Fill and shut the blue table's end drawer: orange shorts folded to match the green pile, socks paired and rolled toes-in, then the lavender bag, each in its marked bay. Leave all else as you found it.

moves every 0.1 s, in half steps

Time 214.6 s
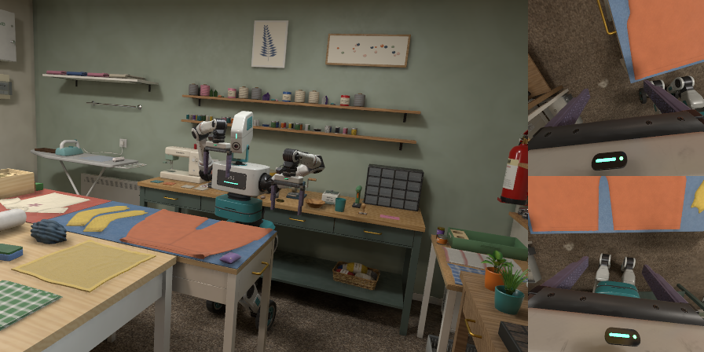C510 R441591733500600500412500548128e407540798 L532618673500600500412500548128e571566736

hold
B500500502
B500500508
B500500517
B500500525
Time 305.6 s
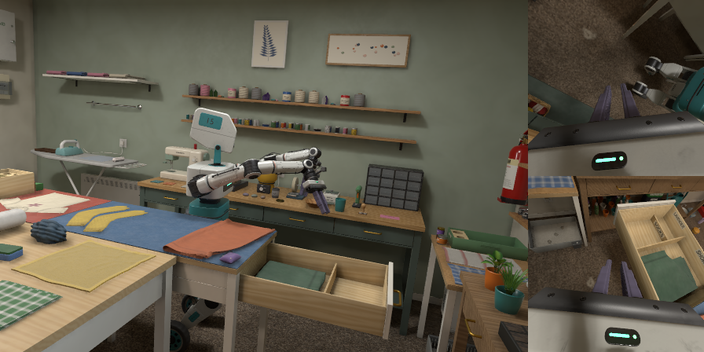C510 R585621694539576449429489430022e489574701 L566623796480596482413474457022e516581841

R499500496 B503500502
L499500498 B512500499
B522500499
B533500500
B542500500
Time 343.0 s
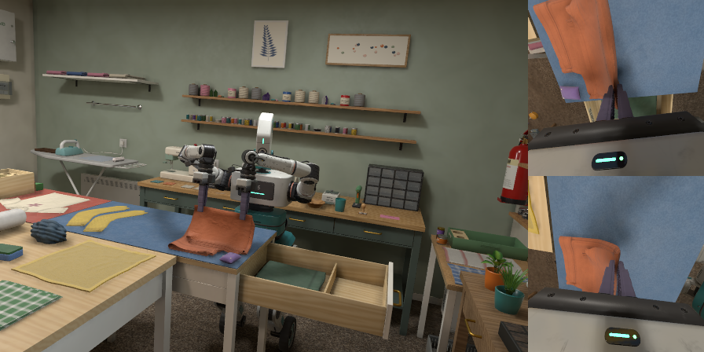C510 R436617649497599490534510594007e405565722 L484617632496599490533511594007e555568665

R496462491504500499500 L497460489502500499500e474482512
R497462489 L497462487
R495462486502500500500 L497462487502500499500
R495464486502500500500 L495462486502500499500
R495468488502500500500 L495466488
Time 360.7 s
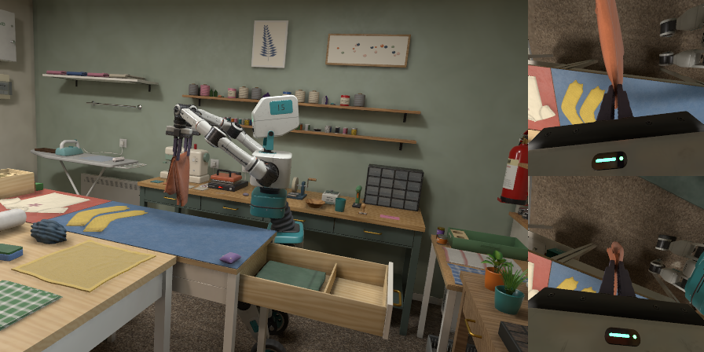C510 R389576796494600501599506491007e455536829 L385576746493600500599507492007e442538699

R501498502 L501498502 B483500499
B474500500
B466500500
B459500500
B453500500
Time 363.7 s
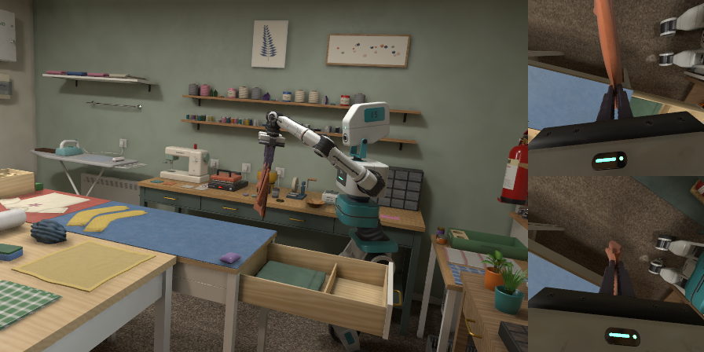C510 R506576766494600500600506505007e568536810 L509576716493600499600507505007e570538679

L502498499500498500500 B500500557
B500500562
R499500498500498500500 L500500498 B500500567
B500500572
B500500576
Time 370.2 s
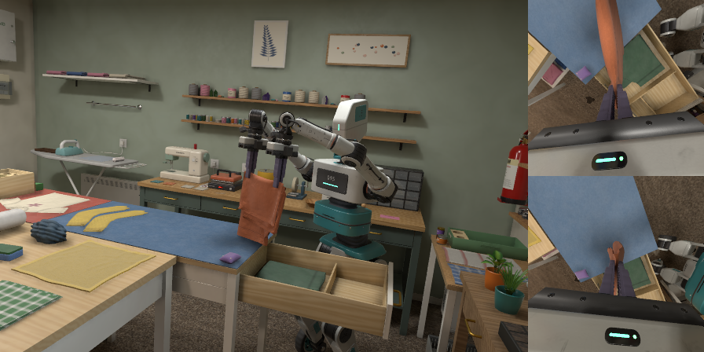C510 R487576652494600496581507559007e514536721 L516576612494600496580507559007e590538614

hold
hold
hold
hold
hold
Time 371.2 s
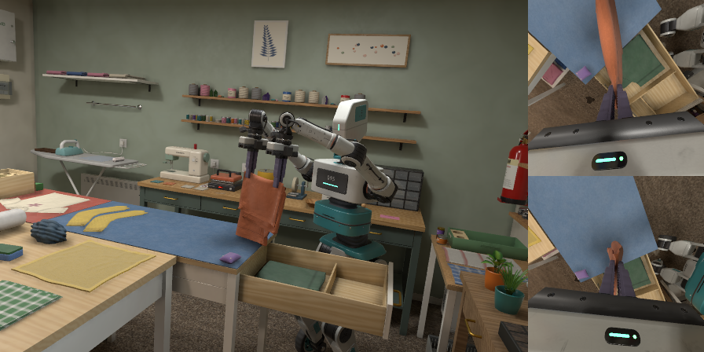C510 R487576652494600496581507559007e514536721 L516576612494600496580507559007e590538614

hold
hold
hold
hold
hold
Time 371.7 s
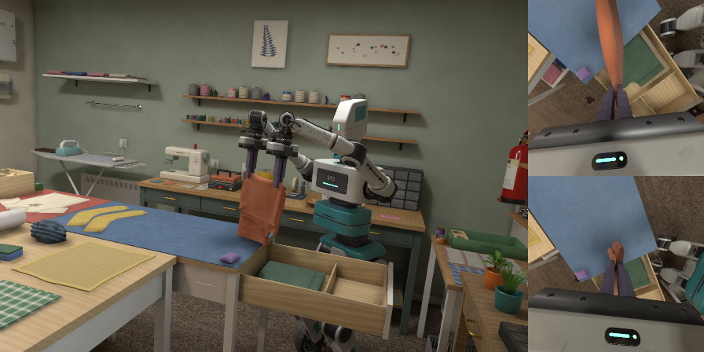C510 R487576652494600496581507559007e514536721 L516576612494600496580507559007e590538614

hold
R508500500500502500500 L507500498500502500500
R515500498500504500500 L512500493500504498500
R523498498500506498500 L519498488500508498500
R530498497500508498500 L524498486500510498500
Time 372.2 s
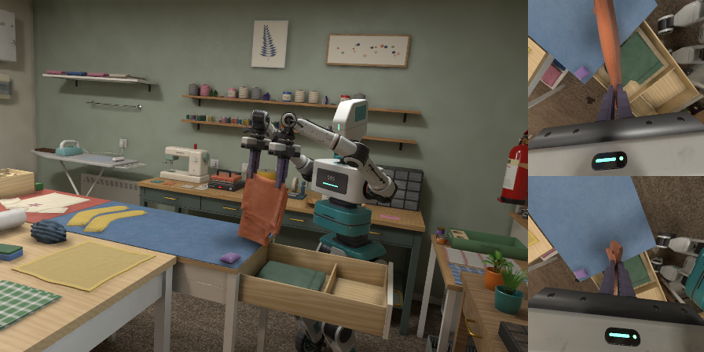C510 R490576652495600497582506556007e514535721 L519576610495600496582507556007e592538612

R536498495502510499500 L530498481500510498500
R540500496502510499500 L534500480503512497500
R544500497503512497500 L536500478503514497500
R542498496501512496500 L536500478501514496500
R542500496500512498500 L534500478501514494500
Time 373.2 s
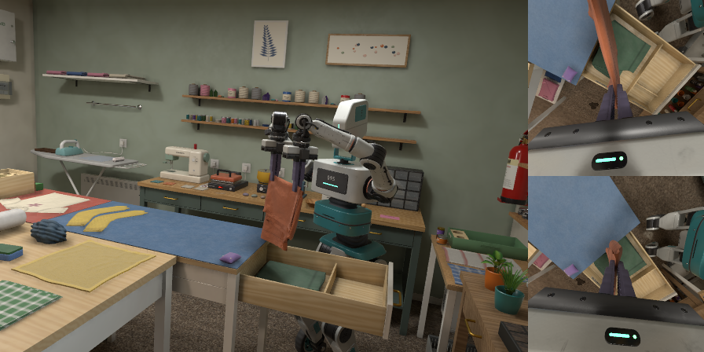C510 R515577647500600499593501537007e518531720 L536577600500600500595500533007e605537601

R542500498503514497500 L526500480499514496500e517498492
R542500496503514497500 L523500481497514495500e516496496
R542500496502516499500 L523502481497514495500e517494496
R544500497500516498500 L523502481497514495500e517494496
R544500497501514496500 L523502483499514498500e518494494
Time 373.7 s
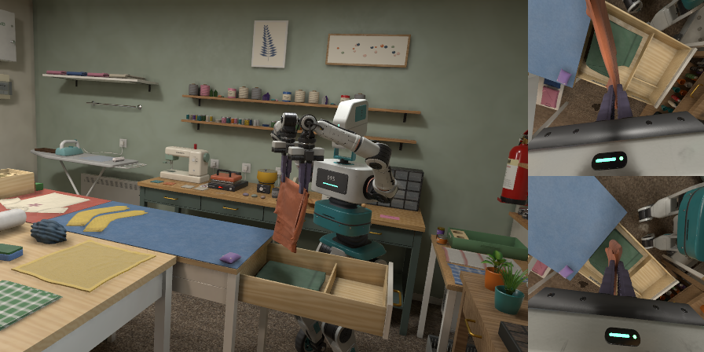C510 R528577646502600499597498524007e521529719 L542577596503600500598497519007e609536599

R544502497501514496500 L520502485499514498500e517494496
R545502495501514496500 L521502483497512495500e513494499
R545502495500514498500 L518502484497514495500e513494499
R545502495500516498500 L518504486499514498500e513496497
R545502495501516496500 L517504488499514498500
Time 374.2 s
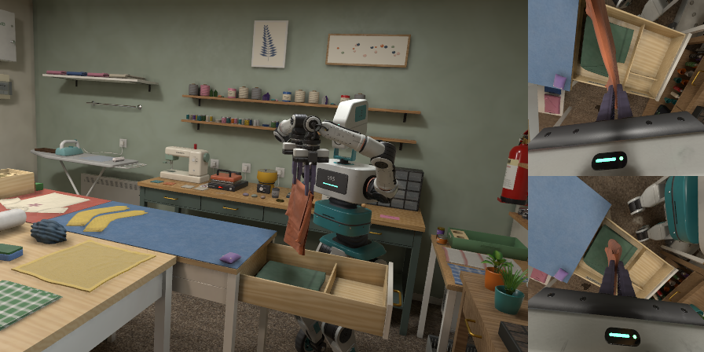C510 R540578644504600498599496510007e525527717 L547578593505600499600495506007e614535598

R545502493501514496500 L517502488499514496500
R543502492501514496500 L517502488499514496500e511496497
R546504491499514496500 L517506488499514496500e515492500
R548506491499516496500 L517506490499514498500e515494500
R548506491501516496500 L517508492499514498500e514500495
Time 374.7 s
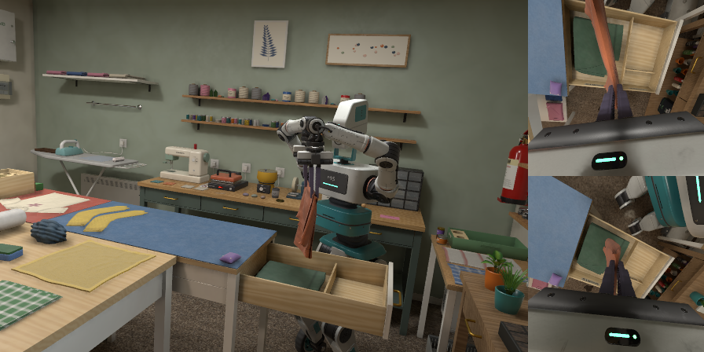C510 R551579641507600497600493497007e529526715 L551579590508600498600492494007e617534597

R550508488501514496500 L517510492499514496500e512502493
R550510488501514496500 L517512492499514496500
R550510488501516496500 L516512494501514496500
R546512489499516496500 L514512493501514496500
R542514488499514496500 L514514493499514496500
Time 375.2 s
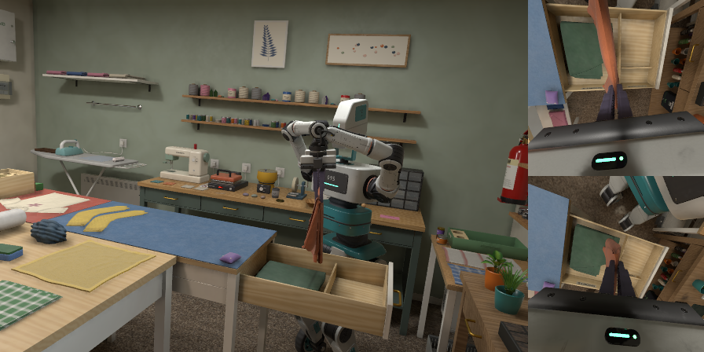C510 R565582638510599497598489483007e534525711 L556582588511599497598488481007e620536595

R538516489499514496500 L514516495499514496500
R533516492501514496500 L511516497500514498500
R527518492501512496500 L509520496500510498500
R520522493500508498500 L509522496
R516528494500506500500e509500496 L507526498500502500500
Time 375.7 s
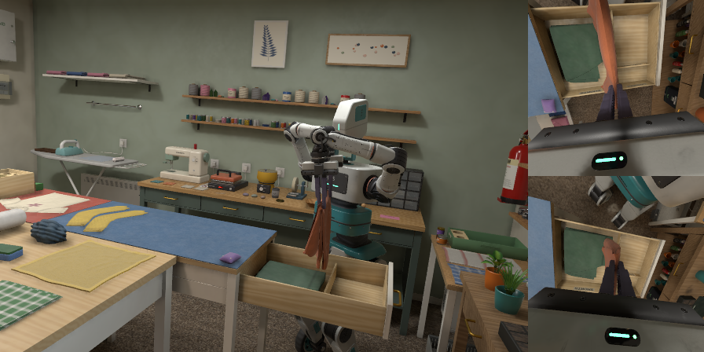C510 R573588635512599496595487472007e537525708 L559589587513599495595486471007e623538592

R516532496500504500500 L509532498501504502500
R516536496 L509538498
R514540495500502500500 L507540498502502500500e513512491
R511546497500504500500 L505542497500502500500e510510492
R509546498500504500500 L505542497500504500500e511514490
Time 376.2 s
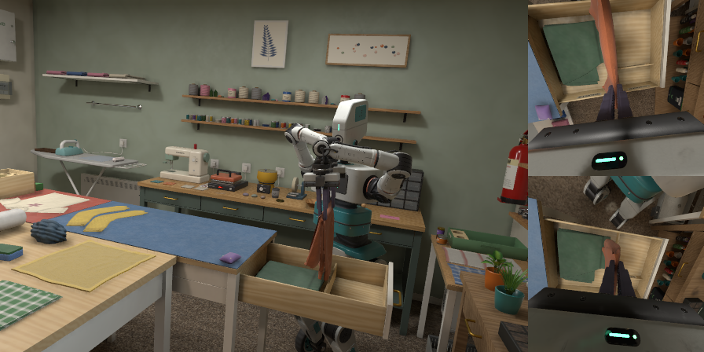C510 R577598634512599496594487469007e538527705 L560599586512599496594487469007e627542589

R506542500 L504542499
R504536499502502500500 L502536499
R500528498 L502526500500502502500
R500522500500502502500 L502520500
Re492506498 L500510500
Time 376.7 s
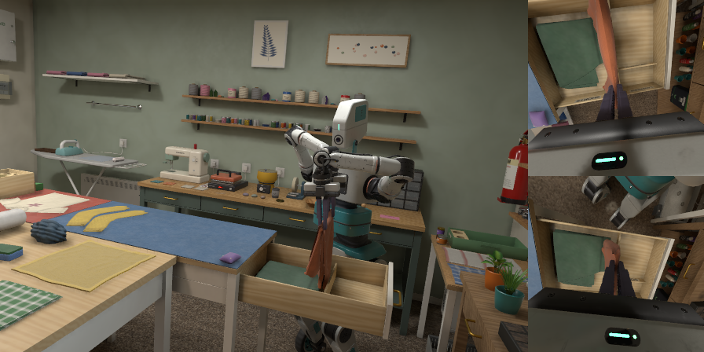C510 R578608634511599496594488467007e538529703 L561608586512599496594488467007e629546587

hold
hold
R500500500
hold
hold
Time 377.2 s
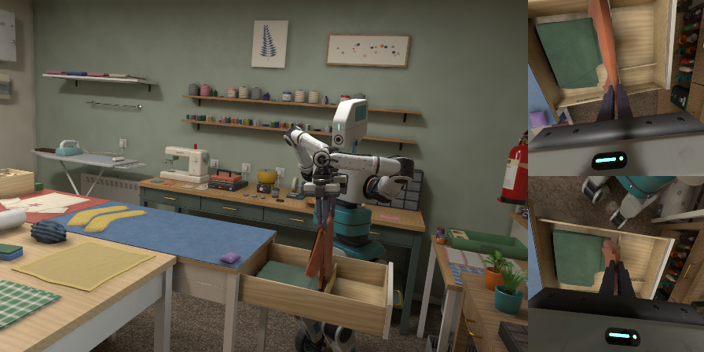C510 R578608634511599496594488467007e537530703 L561608586511599496594488467007e629546586

hold
hold
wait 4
R500504500 L500504500
R500510500e491512496 L500510500502500500500
R500516502e487516493 L500516500
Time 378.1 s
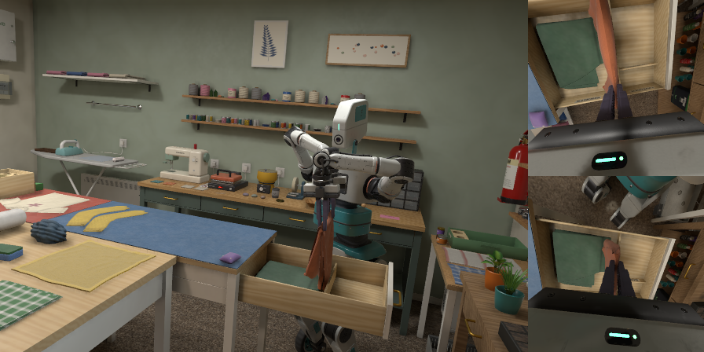C510 R578609634511599496594488467007e536531702 L561609586511599496594488467007e629547586

R500518502502500500500e490516491 L500520500501500502500
R500524502501500502500e494514490 L500524502
R500530500e492518490 L500528502501502502500
R498530501501500502500e488524489 L498530500501502504500
R498530501501500502500e490520489 L498530500501500504500
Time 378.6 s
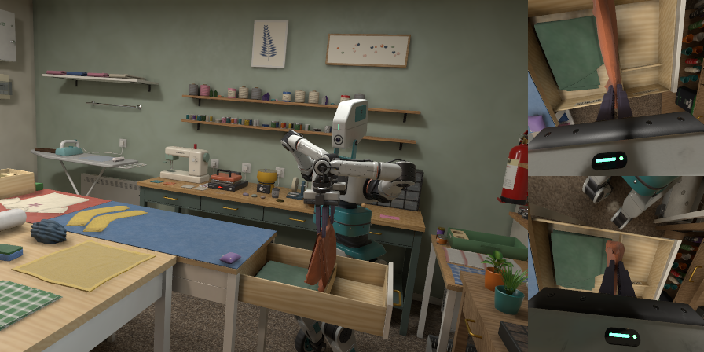C510 R578617634509600497594490467007e534536700 L561617586509600497594491467007e630550585

R498532501e498512491 L498532501
R496532501501500502500e500510494 L496532501501500502500
R493532502501500504500 L493532502
R493532502 L493530502501500504500
R493528502500500502500 L493528504
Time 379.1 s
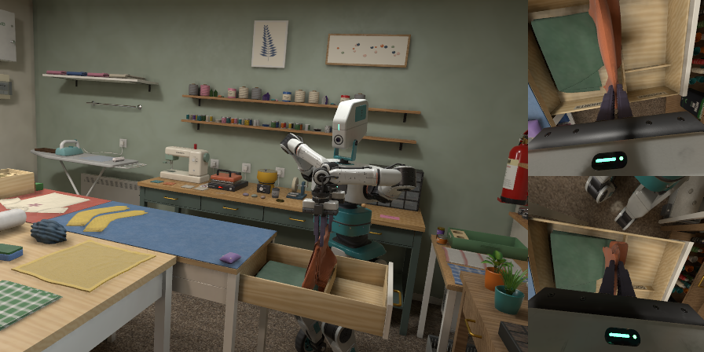C510 R576625634507600498594493467007e533540697 L560625587507600498594493467007e630554583

R491524504501500502500 L491524502
R486520505501502504500 L486520505501500502500
R484518506 L482516506501500504500e491500502
R477514509501500504500 L477514509501500504500
R471514509 L471512509501500504500
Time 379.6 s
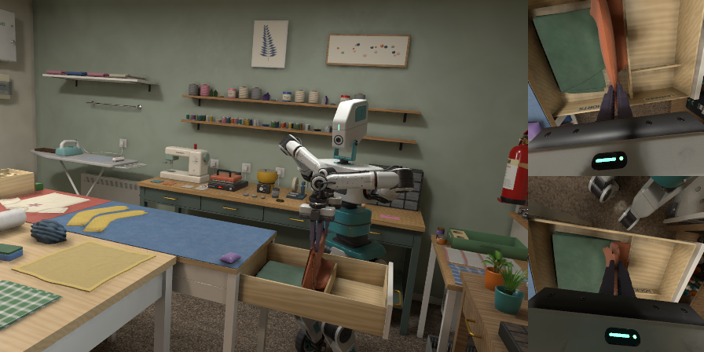C510 R572631636503600499594496467007e532541697 L555631588503600499594497467007e628555583

R468512511501500502500 L469512509501500504500
R468510511501500504500 L468512511501502504500
R470510511503500505500 L468510513501502504500
R470510511503500505500 L470510511501500504500
R470508511 L471508509501500504500
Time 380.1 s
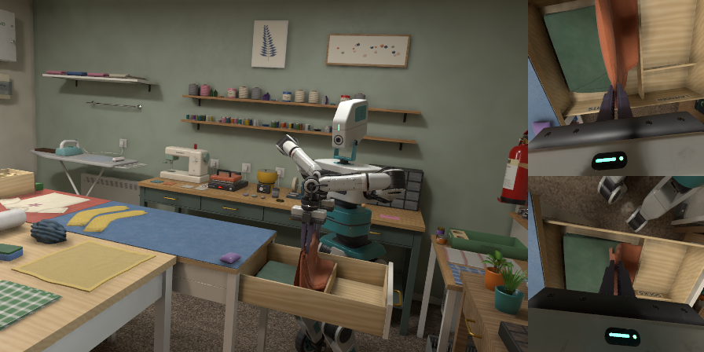C510 R564634638500600500594500467007e528541700 L548634591500600500594500467007e621557584

R470508511501502504500 L471508509501500504500
R470508511501502504500 L470506511501500504500
R471506509501500504500 L471506509501500504500e480498507
R471508509501500504500 L471508509501500504500
R470508511501500504500 L471508509501500504500
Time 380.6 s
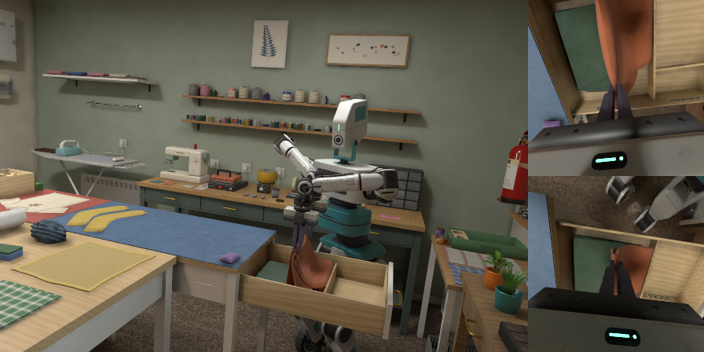C510 R555637642496600501594504467007e525541702 L539637594496600502594504467007e615558586

R473510510503500503500 L473510510501500504500
R473512510503500503500 L473512508501500504500
R473512510501500504500 L473512510501500504500
R475514510 L473514510501500504500
R475514508501500504500 L473514508501500504500
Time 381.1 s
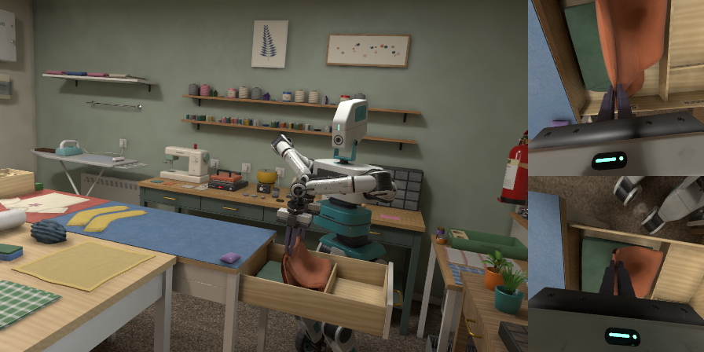C510 R548640644494600502594507467007e522542705 L531640597493600503594508467007e609560587

R475516508 L475516508501502504500
R477516509501500502500 L480514507
R482512508501500502500 L482512508501500504500
R486510505 L486510505
R491506502500500502500 L491508502
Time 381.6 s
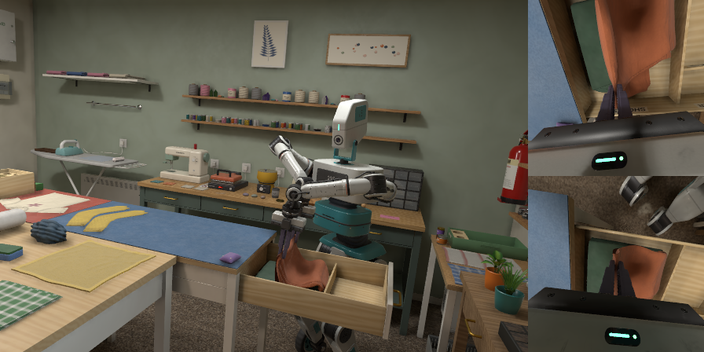C510 R542644646491600503594509467007e520544705 L526644599490599504594510467007e605563588

R496502501
hold
R500500500
hold
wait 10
L498500500
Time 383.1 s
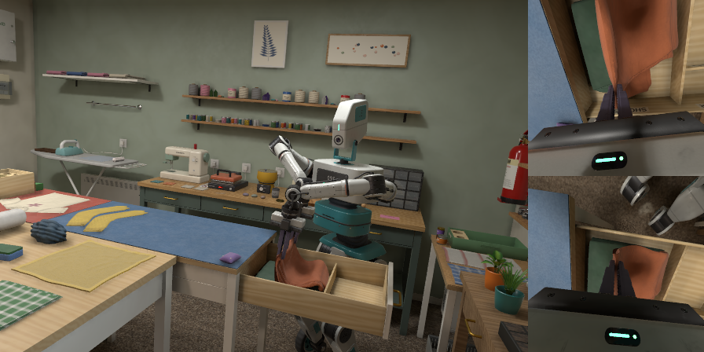C510 R541645646491600503594510467007e520544705 L525645599490599504594511467007e605563588

R495502503 L496502501
R491504504501502502500 L491504504
R486508505 L486508505e488498507
R484512504501500502500 L483512504501500502500
R480514505 L480514505501500504500
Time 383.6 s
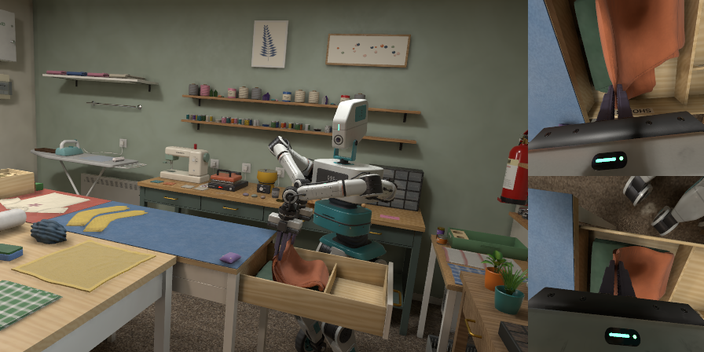C510 R538647647489599504594511467007e519544706 L521647600489599504594512467007e602564590

R478516507501500504500 L478516507
R476518506 L476516506
R478520507501500504500 L476518506501500504500
R478520507 L478520505
R478518507501500504500 L478520505501500504500
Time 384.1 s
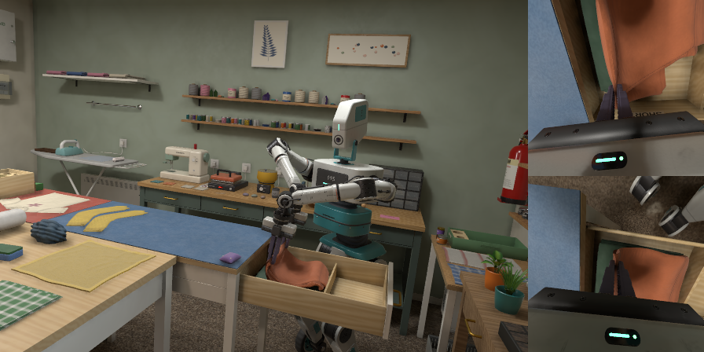C510 R532652649486599505593515467007e518546706 L515652602487599505593514467007e598568592

R478518507 L478520507501500504500
R480522505501502504500 L480520505
R480522505 L480522505501500504500
R482522506501500504500 L480522505
R480522507503500505500 L480522505501500504500
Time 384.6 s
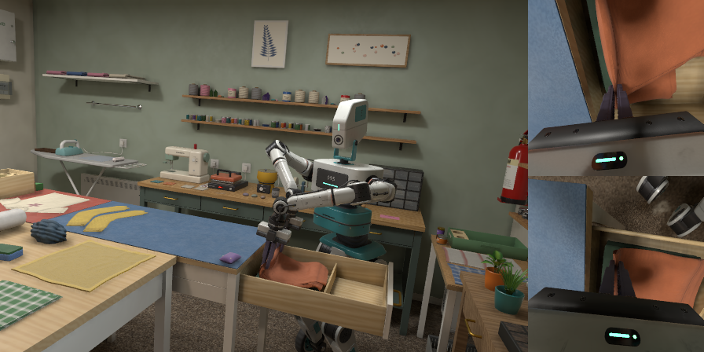C510 R526659651483598506593518467007e516549705 L510658603484599506593517468007e593573594

R482524508 L480524505500500506500
R484524506501500504500 L482524506e485512509
R484524504501500504500 L486524505501500504500e486512507
R489526503501500504500 L489526503e493516504
R491526502 L491528502501500504500e493518502
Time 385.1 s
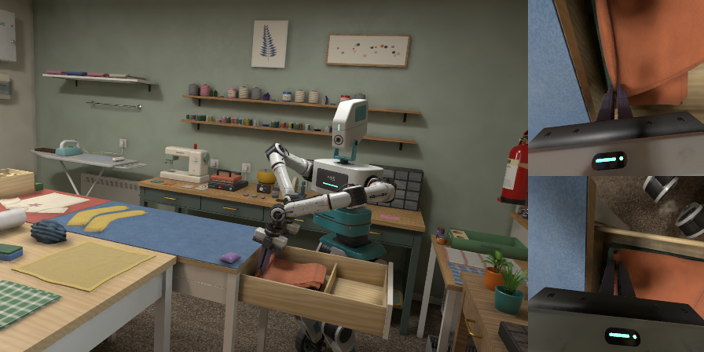C510 R522666652480598507592521467007e516553703 L505666605480598507592521468007e591577596

R493524502501500502500e493522496 L493524502
R495520503e490524498 L496520501
R498516501e494518499 L498518501501500502500
R500514500500500502500 L500514500
hold
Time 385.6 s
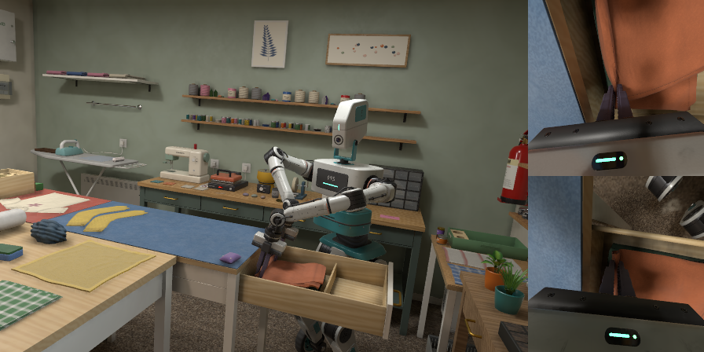C510 R521670652478597507591523467008e515557703 L504670605478597508592523468007e590580596

hold
hold
R501502502503498503516 L500502498501500502517
R500496502505498505500e504506493 L500496498502500507500
hold
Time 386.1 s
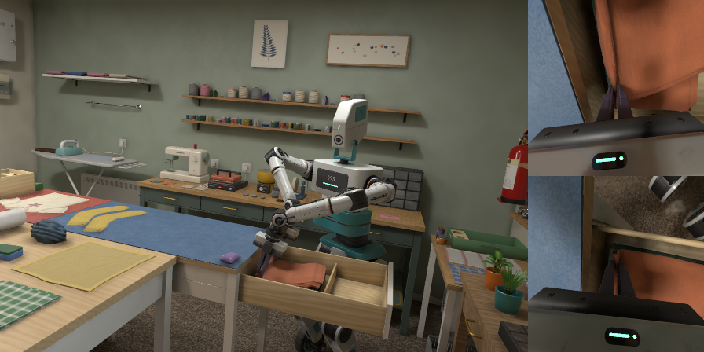C510 R521669652475596509591526469007e516558702 L504669605475596509591526468009e592580595

R500500502502500500500 L500498498
hold
hold
hold
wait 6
R500492500500500502500 L500492502501500502500
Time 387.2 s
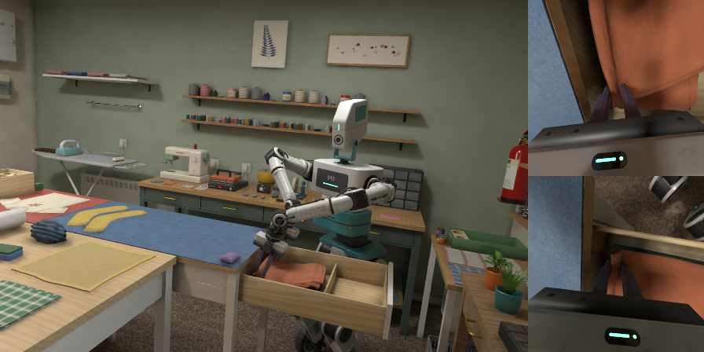C510 R521669653475596509591527469024e516558702 L504669605475596509591526468024e592580594

R498482500501500504500 L498482501501500504500
R498472500502500507500 L498472501502500507500
R498466500502500507500 L498466501502500507500
R502460500 L500458500
R506454500498500500500 L504452501
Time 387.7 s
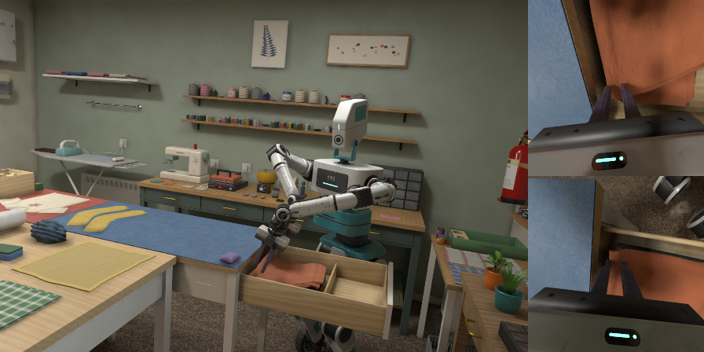C510 R520662653471595511590531469024e517553702 L504662605470595510590531469024e596576592

R509450498497500495500 L511452497499500496500e504468499
R516450494498500493500 L518452494498500493500e502466500
R520452493498500493500 L520452495498500491500e508468500
R522454493498500491500 L522452493498500491500e506474500
R523454491499500489500 L523454491497502489500e505472503
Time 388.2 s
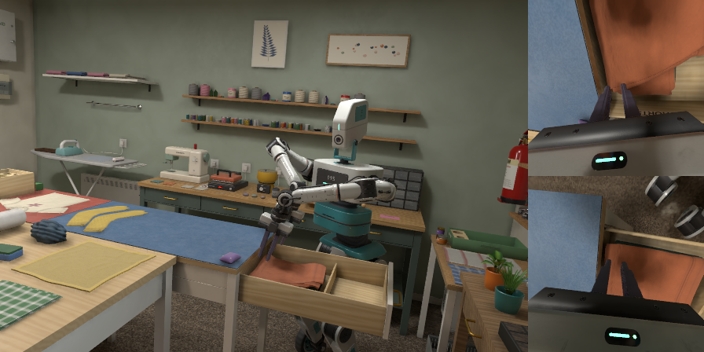C510 R525647651476597508592525468024e517546707 L509647604476597508591525468024e598567591

R521454491497502489500 L523454491497500489500e500470506
R523454491495502488500 L523454491497500487500
R525456492497500487500 L525456492495500486500
R527456492497500487500 L525456492495500486500
R527456490495500486500 L527456492495500486500
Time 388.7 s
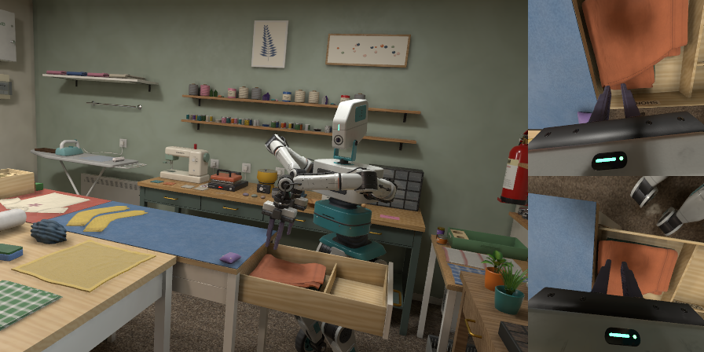C510 R531635649487599505593514467024e515542712 L515635601486599505593514467024e598560593

R525462492497500489500 L525462492497500489500
R520470493498500491500 L520468493496500491500
R516478494498500493500 L516478494498500491500
R511484497497500495500 L512484495500500494500
R507490498 L507492498e501486504
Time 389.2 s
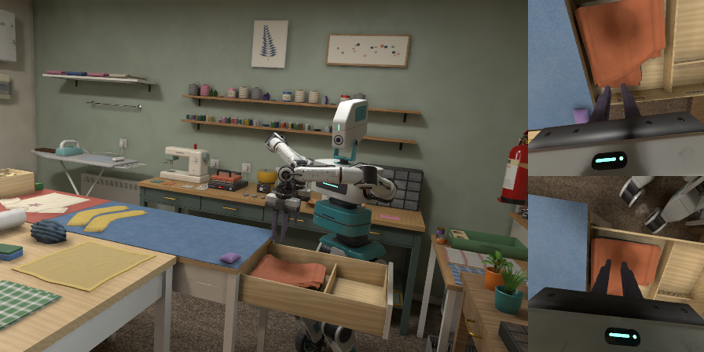C510 R537626647496600501594504467024e515541715 L521626599496600502594504467024e598556595

R502496499500500498500 Le501490502
R500500500
hold
hold
B499500497
